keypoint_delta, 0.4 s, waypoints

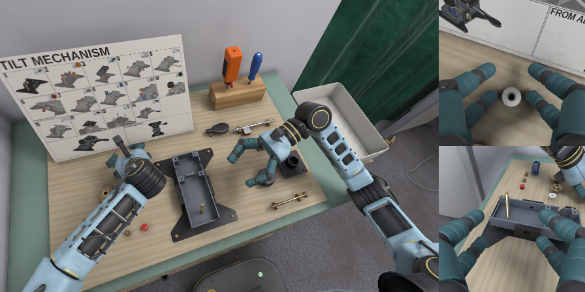R 117 543 230, -75 43 -51, -57 0 82, 59, tips 19 -38 131, 19 37 131, -19 38 131, -19 -38 131. L -205 651 302, -44 71 55, 78 -1 63, 35, tips 19 25 131, 19 -26 131, -19 -26 131, -19 26 131. Base. Camera 692, 9 87 48, 99 -11 0

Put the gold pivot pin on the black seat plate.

R500501500502501496498500504t500500500i500500500m500500500r500499500 L500501500504499503496499497t500500500i500500500m500500500r500500500 B500500500
